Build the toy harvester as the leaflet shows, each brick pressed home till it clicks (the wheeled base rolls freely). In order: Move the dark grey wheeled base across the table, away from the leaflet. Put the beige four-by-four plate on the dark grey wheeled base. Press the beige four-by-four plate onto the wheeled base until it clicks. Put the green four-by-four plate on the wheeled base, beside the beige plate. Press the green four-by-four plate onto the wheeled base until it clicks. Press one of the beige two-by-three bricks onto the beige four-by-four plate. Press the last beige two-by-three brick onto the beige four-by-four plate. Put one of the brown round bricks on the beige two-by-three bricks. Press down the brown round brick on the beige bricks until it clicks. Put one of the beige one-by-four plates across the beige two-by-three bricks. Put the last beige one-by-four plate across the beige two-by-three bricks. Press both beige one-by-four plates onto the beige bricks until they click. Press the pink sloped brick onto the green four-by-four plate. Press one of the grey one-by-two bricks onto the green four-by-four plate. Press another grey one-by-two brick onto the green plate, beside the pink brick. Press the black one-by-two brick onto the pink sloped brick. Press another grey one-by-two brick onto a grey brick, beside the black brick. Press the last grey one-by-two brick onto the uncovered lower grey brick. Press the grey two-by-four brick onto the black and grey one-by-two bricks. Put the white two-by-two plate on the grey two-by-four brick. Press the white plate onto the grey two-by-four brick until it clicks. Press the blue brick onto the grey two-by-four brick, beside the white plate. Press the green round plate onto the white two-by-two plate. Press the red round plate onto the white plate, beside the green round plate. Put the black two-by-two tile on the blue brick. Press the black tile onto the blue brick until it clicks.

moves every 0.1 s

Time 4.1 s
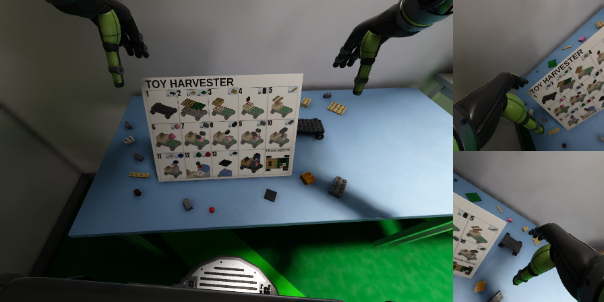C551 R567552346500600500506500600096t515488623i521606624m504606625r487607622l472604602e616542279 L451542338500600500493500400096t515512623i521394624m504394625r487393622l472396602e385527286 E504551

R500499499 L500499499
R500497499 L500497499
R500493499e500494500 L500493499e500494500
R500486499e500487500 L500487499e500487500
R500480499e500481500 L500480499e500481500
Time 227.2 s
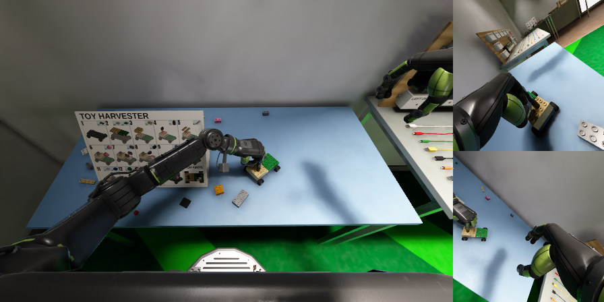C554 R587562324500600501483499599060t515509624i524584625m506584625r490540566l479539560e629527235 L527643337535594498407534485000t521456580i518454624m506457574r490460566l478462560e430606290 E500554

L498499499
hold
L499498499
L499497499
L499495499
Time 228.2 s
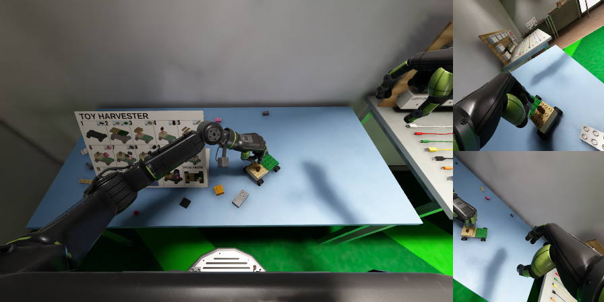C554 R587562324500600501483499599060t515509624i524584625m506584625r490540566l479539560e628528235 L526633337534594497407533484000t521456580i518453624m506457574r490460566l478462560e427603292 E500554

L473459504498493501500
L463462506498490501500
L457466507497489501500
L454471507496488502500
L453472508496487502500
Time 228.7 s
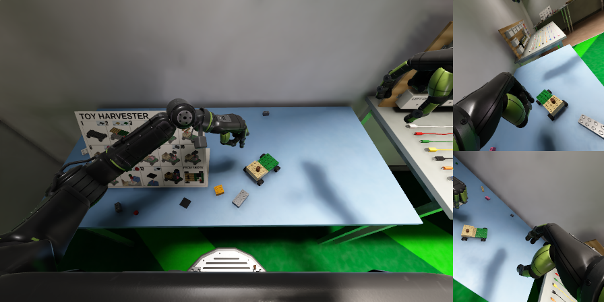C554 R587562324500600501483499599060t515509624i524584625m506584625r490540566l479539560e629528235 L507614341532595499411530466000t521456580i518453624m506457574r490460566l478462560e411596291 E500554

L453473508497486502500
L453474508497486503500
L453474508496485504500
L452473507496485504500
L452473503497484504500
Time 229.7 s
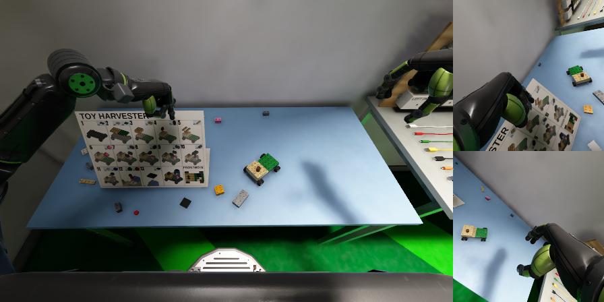C554 R587562324500600501483499599060t515509624i524584625m506584625r490540566l479539560e629528235 L456587343518598503443513419000t521456580i518453624m506457574r490460566l478462560e380574277 E500554

L455474483498485505500
L455475482497485506500
L455474482497486506500
L455474482498488505500
L455475482498488505500
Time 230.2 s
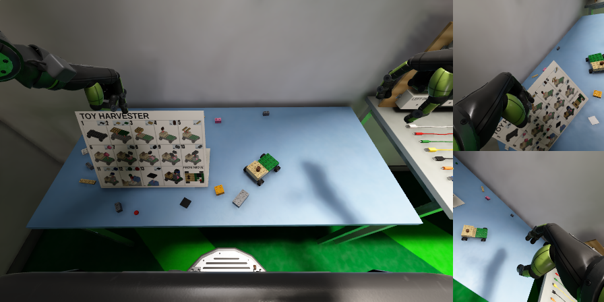C554 R587562324500600501483499599060t515509624i524584625m506584625r490540566l479539560e629528235 L434574335509600503464506407000t521456580i518453624m506457574r490460566l478462560e370562263 E500554

L456475482498489505500
L458476483498491504500
L462479485498493504500
L470483488499495503500
L480488491500497502500
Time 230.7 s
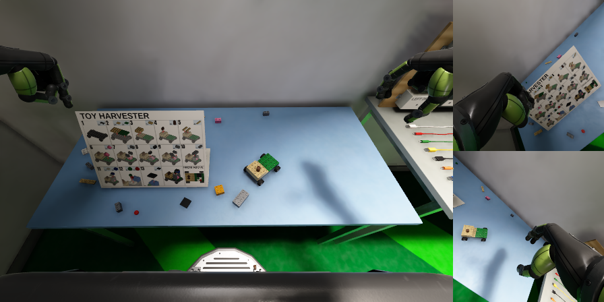C554 R587562324500600501483499599060t515509624i524584625m506584625r490540566l479539560e629528235 L410562326501600501481501402000t521456580i518453624m506457574r490460566l478462560e365553250 E500554

L491494495
hold
hold
hold
hold
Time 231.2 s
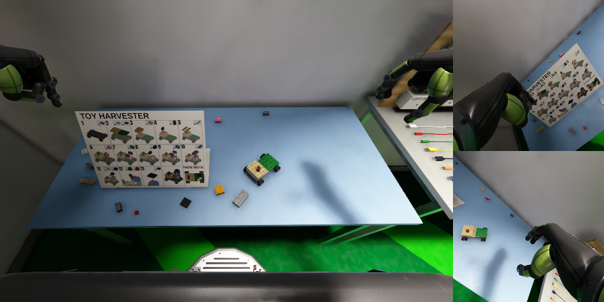C554 R587562324500600501483499599060t515509624i524584625m506584625r490540566l479539560e629528235 L408560325500600501482501402000t521456580i518453624m506457574r490460566l478462560e365552248 E500554

hold
L501500499
hold
hold
L500499500
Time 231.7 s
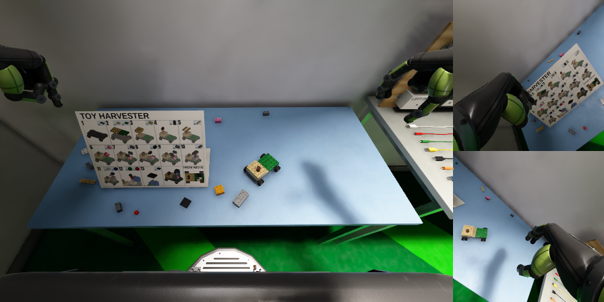C554 R587562324500600501483499599060t515509624i524584625m506584625r490540566l479539560e629528235 L408561325500600501482501402000t521456580i518453624m506457574r490460566l478462560e365552248 E500554

hold
hold
hold
B495500500
B484500500
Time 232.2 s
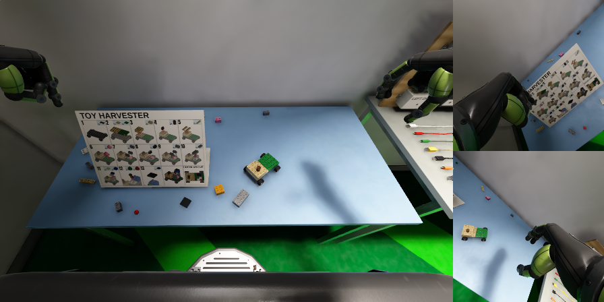C554 R587562324500600500483500599060t515509624i524584625m506584625r490540566l479539560e629528234 L408561325500600500482500402000t521456580i518453624m506457574r490460566l478462560e365552248 E500554

B470500500
B458500500
B449500500
B444500499
L500500500 B442500499
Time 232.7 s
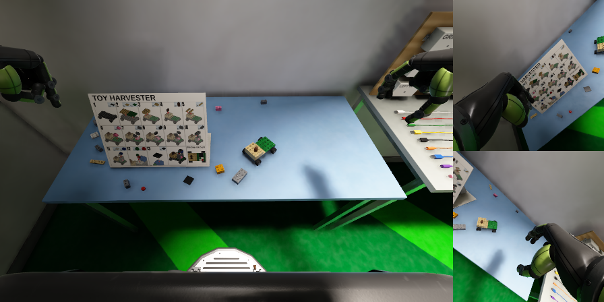C554 R587561324500600501483499598060t515509624i524584625m506584625r490540566l479539560e629529238 L408560324500600501482501402000t521456580i518453624m506457574r490460566l478462560e365552251 E500554

B444500500
B448500500
B456500500
B468500500
B480500500
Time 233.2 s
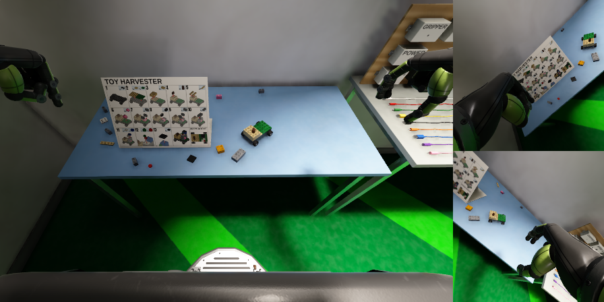C554 R587561325500600501483499599060t515509624i524584625m506584625r490540566l479539560e629528238 L408560325500600501482501402000t521456580i518453624m506457574r490460566l478462560e365552252 E500554

hold
hold
hold
hold
hold
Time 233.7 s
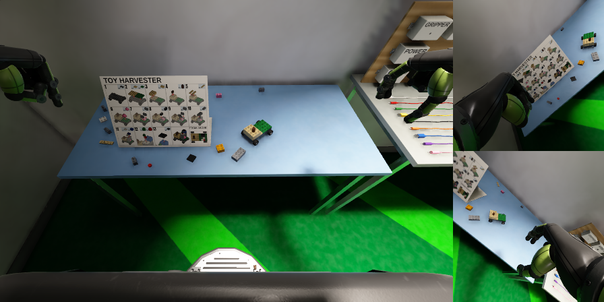C554 R587562324500600500483500599060t515509624i524584625m506584625r490540566l479539560e629528234 L408561325500600500482500402000t521456580i518453624m506457574r490460566l478462560e365552247 E500554

hold
hold
hold
hold
hold
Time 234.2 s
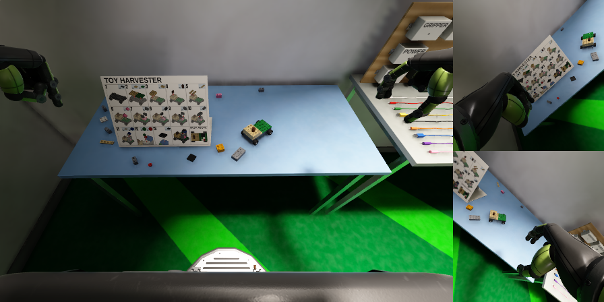C554 R587562324500600501483499599060t515509624i524584625m506584625r490540566l479539560e629528235 L408561325500600501482501402000t521456580i518453624m506457574r490460566l478462560e365552248 E500554

R500502499 L500502499
R500505498e500506500 L500505498e500506500
R500509498e500511500 L500509498e500512501
R500513499e499514500 L500513499e500516502
R500516500e500517500 L500516499e500518501
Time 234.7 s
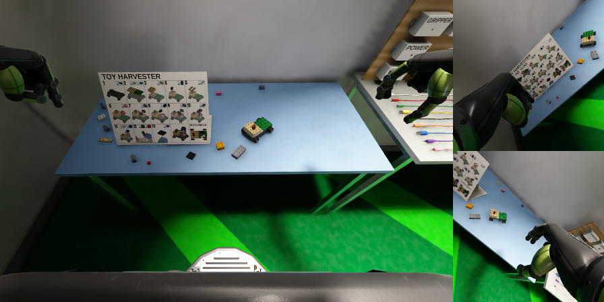C554 R587562324500600501483499599060t515509624i524584625m506584625r490540566l479539560e629527235 L408561325500600501482501402000t521456580i518453624m506457574r490460566l478462560e365551248 E500554

R500520499e500520500 L500519499e500520499
R500523499e501523500 L500523500e500519497
R500524499e501524500 L500524499e499519496
R500521499e500522500 L500522499e500520498
R500521500e500522500 L500521499e500522500
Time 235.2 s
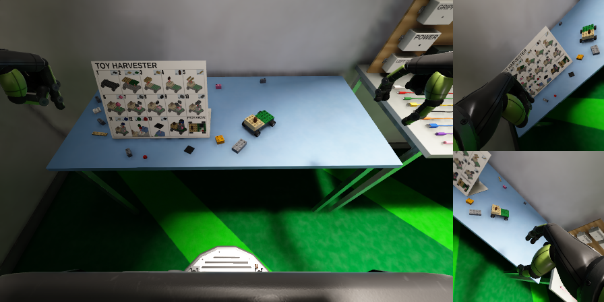C554 R587563324500600501483499599060t515509624i524584625m506584625r490540566l479539560e630528235 L408562325500600501482501402000t521456580i518453624m506457574r490460566l478462560e365550247 E500554

R500522500e500523500 L500522500e500522500
R500521500e500522500 L500522500e500523500
R500521499e500522500 L500521500e500522500
R500521499e500521500 L500521500e500521500
R500520500e500521500 L500519499e500521500
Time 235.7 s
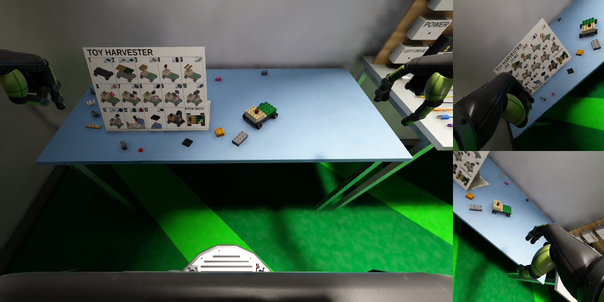C554 R587563324500600501483499599060t515509624i524584625m506584625r490540566l479539560e630528235 L408563325500600501482501402000t521456580i518453624m506457574r490460566l478462560e365551247 E500554

R500520500e500521500 L500520499e500522500
R500520500e500521500 L500520500e500521501
R500521500e500521500 L500521500e500521500
R500520500e500521500 L500519500e500521501
R500520500e500521500 L500521500e500521500
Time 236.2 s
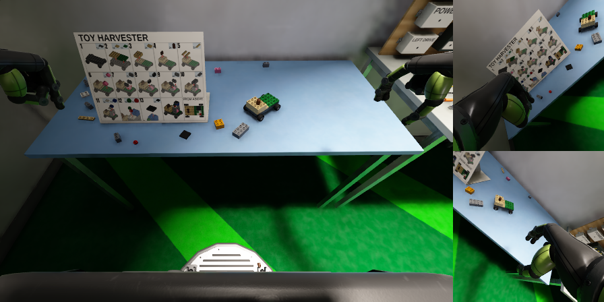C554 R587563324500600501483499599060t515509624i524584625m506584625r490540566l479539560e630528235 L408562325500600501482501402000t521456580i518453624m506457574r490460566l478462560e365551247 E500554

R500520500e500521500 L500520500e500521500
R500522500e500522500 L500522500e500521500
R500522500e500522500 L500522500e500522500
R500520500e500521500 L500521500e500522501
R500520500e500521500 L500520500e500521500
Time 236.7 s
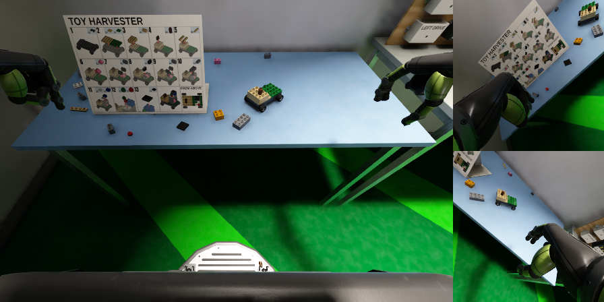C554 R587563324500600501483499599060t515509624i524584625m506584625r490540566l479539560e630528235 L408562325500600501482501402000t521456580i518453624m506457574r490460566l478462560e365551247 E500554

R500520500e500520500 L500519500e500521501
R500520500e500520500 L500519500e500520500
R500518500e500519500 L500519501e500519501
R500519501e500519500 L500519501e500519500
R500519501e500519500 L500519500e500520500
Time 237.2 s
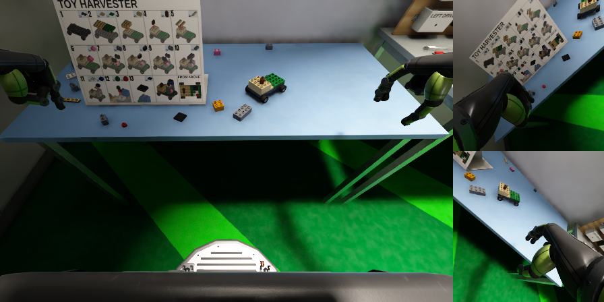C554 R587563324500600501483499599060t515509624i524584625m506584625r490540566l479539560e630529235 L408562325500600501482501402000t521456580i518453624m506457574r490460566l478462560e365552247 E500554

R500519500e500520500 L500518500e500520501
R500518500e500520500 L501519500e500520501
R500520500e500521500 L500521500e500520500
R500521500e500521500 L500520501e500521500
R500520500e500520500 L500519501e500520500
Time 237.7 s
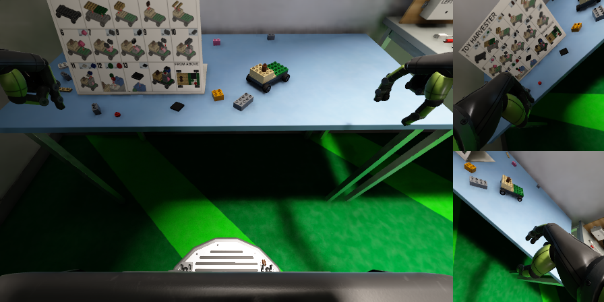C554 R587563324500600501483499599060t515509624i524584625m506584625r490540566l479539560e630528236 L408562325500600501482501402000t521456580i518453624m506457574r490460566l478462560e365551247 E500554

R500519501e500519500 L500519500e500519500
R500517501e499518500 L500517500e500521501
R500514500e498515500 L500514500e501522506
R500510500e499511499 L500510501e501517505
R500505501e500506500 L500506501e500508502
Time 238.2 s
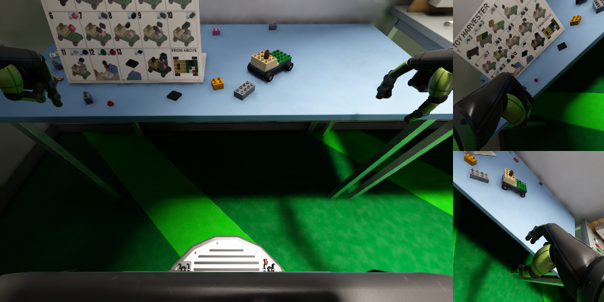C554 R587561324500600501483499599060t515509624i524584625m506584625r490540566l479539560e629527235 L408560325500600501482501402000t521456580i518453624m506457574r490460566l478462560e365552249 E500554

R500502501
hold
hold
hold
hold
Rt500499501i500501501m500499500
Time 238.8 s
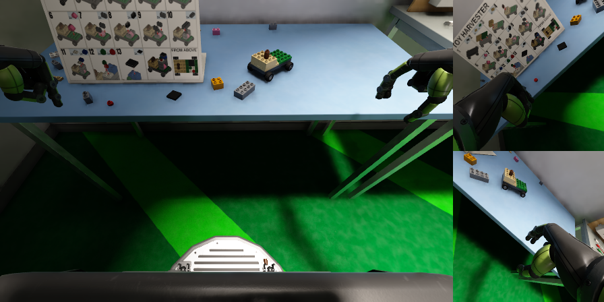C554 R587562324500600501483499599060t515509624i524584625m506584625r490540566l479539560e629528236 L408560325500600501482501402000t521456580i518453624m506457574r490460566l478462560e365552249 E500554

Rt500494501i498507501m499487495
Rt500487500i495515500m499471480
Rt500482499i494518499m500465463
Rt500484498i493514497m501474461
Ri496507498m501488474
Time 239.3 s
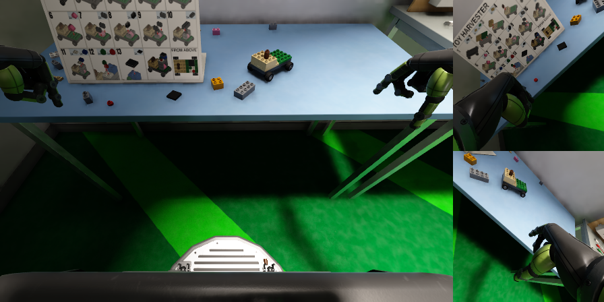C554 R587562324500600501483499599069t515491624i518603625m505547590r490540566l479539560e629528236 L408561325500600501482501402000t521456580i518453624m506457574r490460566l478462560e365552249 E500554

hold
Rm500498493
Rm500500495
Rm500500496
hold
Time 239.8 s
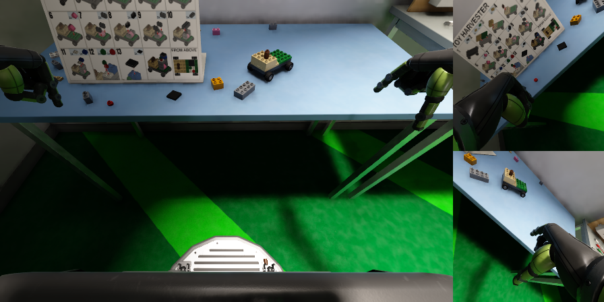C554 R587562324500600501483499599072t515488623i516606624m506544575r490540566l479539560e629528236 L408561325500600501482501402000t521456580i518453624m506457574r490460566l478462560e365552249 E500554

hold
hold
hold
hold
hold
hold
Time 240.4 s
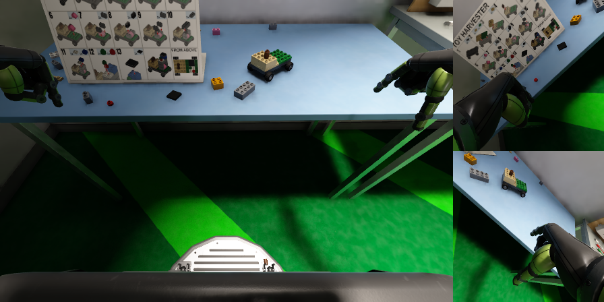C554 R587562324500600501483499599072t515488623i516606624m506543575r490540566l479539560e629528236 L408561325500600501482501402000t521456580i518453624m506457574r490460566l478462560e365552249 E500554

hold
hold
hold
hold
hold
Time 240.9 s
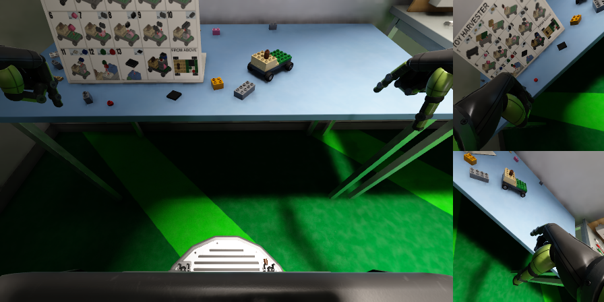C554 R587562324500600501483499599072t515488623i516606624m506543575r490540566l479539560e629528236 L408561325500600501482501402000t521456580i518453624m506457574r490460566l478462560e365552249 E500554

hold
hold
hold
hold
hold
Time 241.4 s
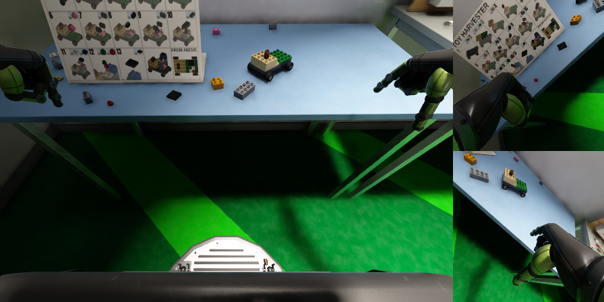C554 R587562324500600501483499599072t515488623i516606624m506543575r490540566l479539560e629528236 L408561325500600501482501402000t521456580i518453624m506457574r490460566l478462560e365552249 E500554

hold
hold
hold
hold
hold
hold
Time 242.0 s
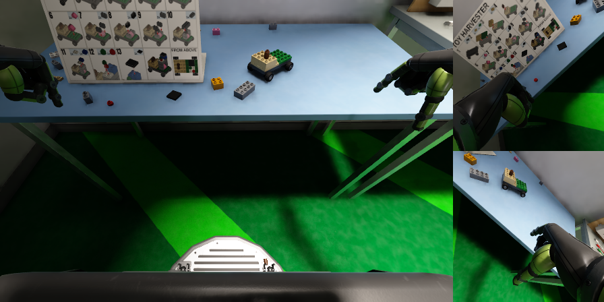C554 R587562324500600501483499599072t515488623i516606624m506543575r490540566l479539560e629528236 L408561325500600501482501402000t521456580i518453624m506457574r490460566l478462560e365552249 E500554

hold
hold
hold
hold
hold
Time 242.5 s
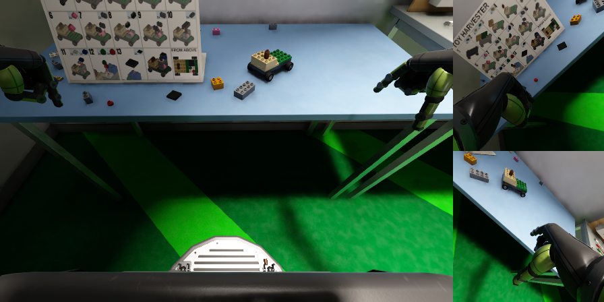C554 R587562324500600501483499599072t515488623i516606624m506543575r490540566l479539560e629528236 L408561325500600501482501402000t521456580i518453624m506457574r490460566l478462560e365552249 E500554

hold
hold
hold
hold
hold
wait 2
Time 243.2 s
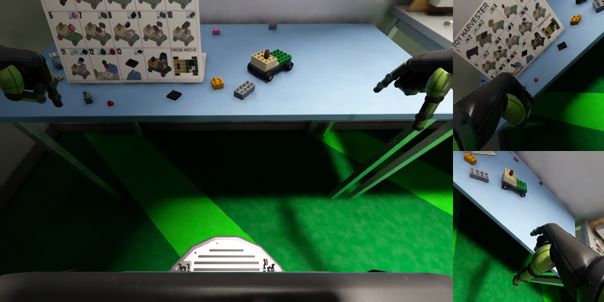C554 R587562324500600501483499599072t515488623i516606624m506543575r490540566l479539560e629528236 L408561325500600501482501402000t521456580i518453624m506457574r490460566l478462560e365552249 E500554

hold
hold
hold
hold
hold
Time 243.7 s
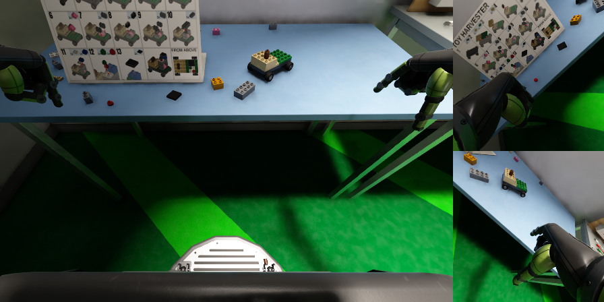C554 R587562324500600501483499599072t515488623i516606624m506543575r490540566l479539560e629528236 L408561325500600501482501402000t521456580i518453624m506457574r490460566l478462560e365552249 E500554

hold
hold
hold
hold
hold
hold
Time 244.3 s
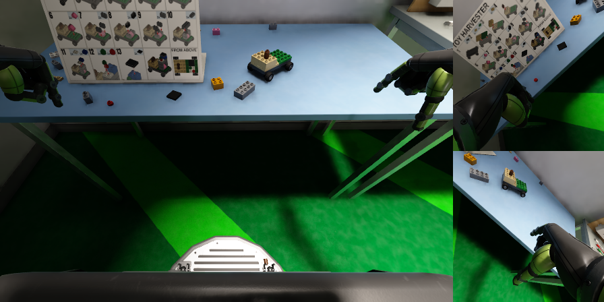C554 R587562324500600501483499599072t515488623i516606624m506543575r490540566l479539560e629528236 L408561325500600501482501402000t521456580i518453624m506457574r490460566l478462560e365552249 E500554

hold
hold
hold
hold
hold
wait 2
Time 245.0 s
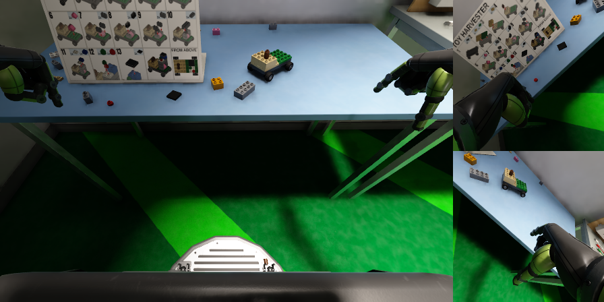C554 R587562324500600501483499599072t515488623i516606624m506543575r490540566l479539560e629528236 L408561325500600501482501402000t521456580i518453624m506457574r490460566l478462560e365552249 E500554

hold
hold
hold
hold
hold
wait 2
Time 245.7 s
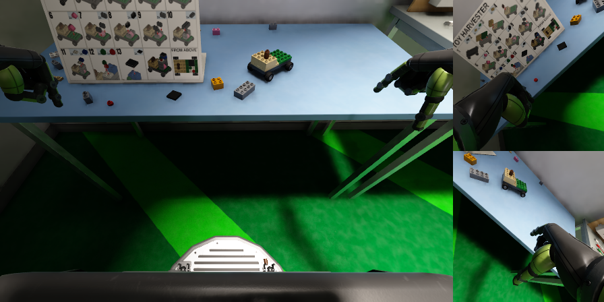C554 R587562324500600501483499599072t515488623i516606624m506543575r490540566l479539560e629528236 L408561325500600501482501402000t521456580i518453624m506457574r490460566l478462560e365552249 E500554

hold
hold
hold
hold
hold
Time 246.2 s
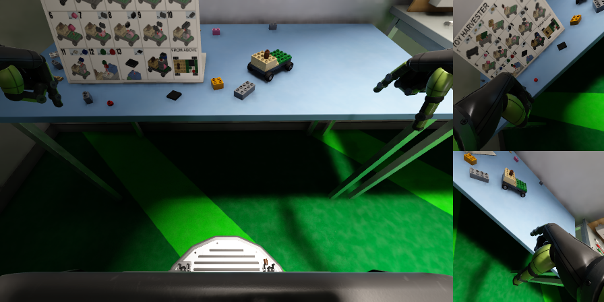C554 R587562324500600501483499599072t515488623i516606624m506543575r490540566l479539560e629528236 L408561325500600501482501402000t521456580i518453624m506457574r490460566l478462560e365552249 E500554

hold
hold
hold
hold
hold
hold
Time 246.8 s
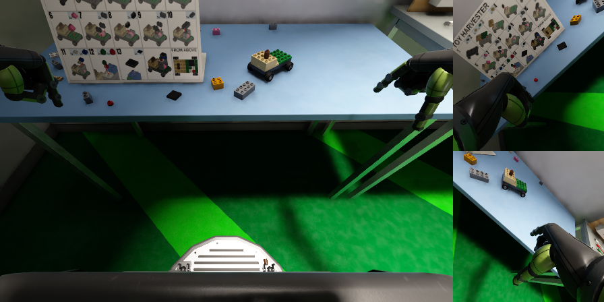C554 R587562324500600501483499599072t515488623i516606624m506543575r490540566l479539560e629528236 L408561325500600501482501402000t521456580i518453624m506457574r490460566l478462560e365552249 E500554

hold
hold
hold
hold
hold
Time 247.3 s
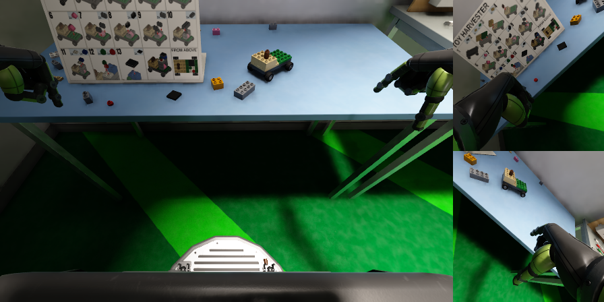C554 R587562324500600501483499599072t515488623i516606624m506543575r490540566l479539560e629528236 L408561325500600501482501402000t521456580i518453624m506457574r490460566l478462560e365552249 E500554

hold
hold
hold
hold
R502500500t500501501i499498501
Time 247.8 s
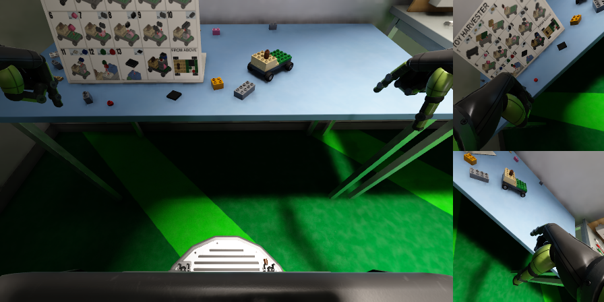C554 R587562324500600501483499599072t515488623i515606624m506543575r490540566l479539560e629528235 L408561325500600501482501402000t521456580i518453624m506457574r490460566l478462560e365552249 E500554

R511504496t500512502i499482502
R519508493e505522489
R523511491t500514501e499502479
R527511489i500491500e494486471
R528511489500501500500i500490500e493485471
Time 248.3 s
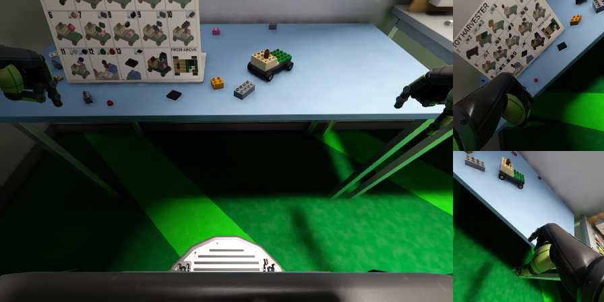C554 R599566320500600501483499599045t515504626i515585626m506543575r490540566l479539560e630531227 L408560325500600501482501402000t521456580i518453624m506457574r490460566l478462560e365552249 E500554

R533516486t500503498i500491500
R539521483t500508499i500496499
R540529481499501500500t500510500i500498500
R534536481t500501500i501496500
R524543482500501499500t501512500i502484498m500500498r500500499l500501498
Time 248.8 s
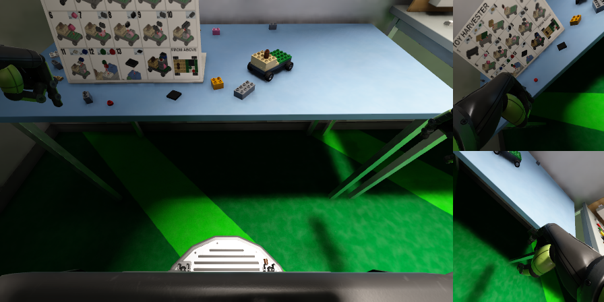C554 R617581310499600501485499599033t515511625i515576626m506543574r490540566l479539560e625527213 L408560325500600501482501402000t521456580i518453624m506457574r490460566l478462560e365552249 E500554

R513548483500502499500t500504500i500499500m501500500r500500501l500501500
R503551484i499504500m500500501
R495552486i499509501m500500501r500500501l500500501
R491553488499501500500
R490552489499502500500
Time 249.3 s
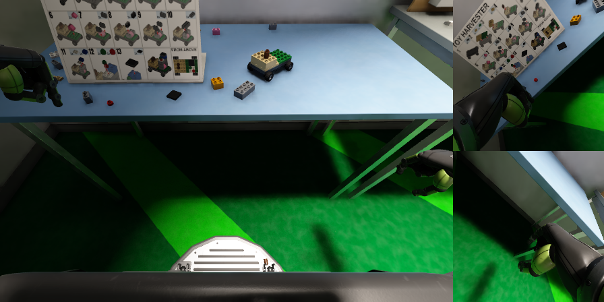C554 R617610303500600500487500599029t515516625i515577626m506543574r490540566l479539560e625527212 L408560325500600501482501402000t521456580i518453624m506457574r490460566l478462560e365552249 E500554

R488549489500502499500
R487546488
R484543488500501500500
R481541487
R476540487500501500500
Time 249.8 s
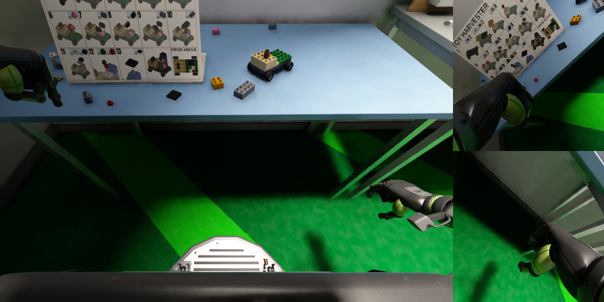C554 R609632296500600500489500599029t515516625i515577626m506543574r490540566l479539560e628536216 L408560325500600501482501402000t521456580i518453624m506457574r490460566l478462560e365552249 E500554

R470538486
R466535484500502499500e503532502 Le501500500
R461531483e504525511 Le501500500
R457528482499501500500e506519526 Le501500500
R456526482499501500500e507512548
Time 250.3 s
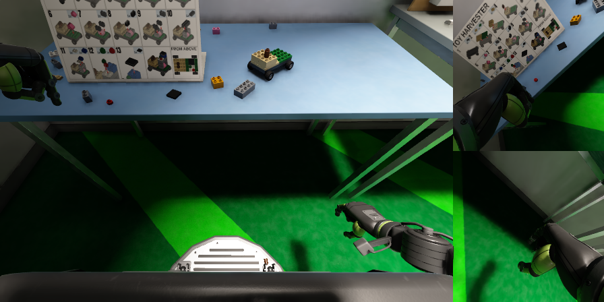C554 R588651287500600500492500600029t515516624i515577626m506543574r490540566l479539560e631551221 L408560325500600501482501402000t521456580i518453624m506457574r490460566l478462560e365552249 E500554

R456525482500502500500e505514571
R455524483e497524580 Le501500499
R454524483e488538571
R454525483500501500500e481551552
R454525482e476559533
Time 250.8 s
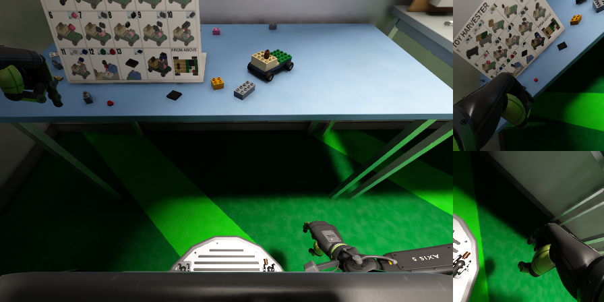C554 R564665277500600500494500600029t515516624i515577626m506543574r490540566l479539560e628568256 L408561325500600501482501402000t521456580i518453624m506457574r490460566l478462560e365552249 E500554

R454525481500501500500e473561517
R455526481500501500500e470560505
R458529482
R462532484500501500500
R470535488
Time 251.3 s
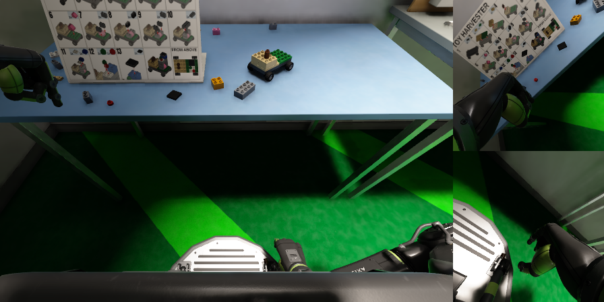C554 R541681267500600500496500600029t515516624i515577626m506543574r490540566l479539560e611599261 L408560325500600501482501402000t521456580i518453624m506457574r490460566l478462560e365552249 E500554

R480534492e473528501
R490528496e482517501
R497519499e491508500
R501510500499501501500
hold
